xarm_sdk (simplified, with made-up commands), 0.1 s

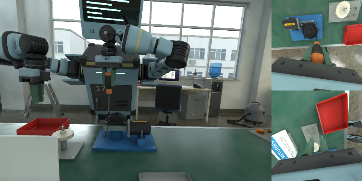R 442 -250 187, 1 0 -100, -100 2 -1, 19. L 366 19 254, -1 0 -100, -30 -95 0, 29. Base. Camera 995 108 318, -99 6 -15, 5 100 4
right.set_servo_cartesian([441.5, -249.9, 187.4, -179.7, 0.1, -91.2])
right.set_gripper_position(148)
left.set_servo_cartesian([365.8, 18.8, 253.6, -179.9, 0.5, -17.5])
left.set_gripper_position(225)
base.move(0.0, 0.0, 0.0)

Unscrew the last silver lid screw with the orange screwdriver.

right.set_servo_cartesian([441.5, -249.9, 187.5, -179.7, 0.1, -91.2])
left.set_servo_cartesian([363.8, 18.4, 252.6, -179.9, 0.5, -47.0])
left.set_gripper_position(3)
base.move(-0.1, 0.2, 0.0)
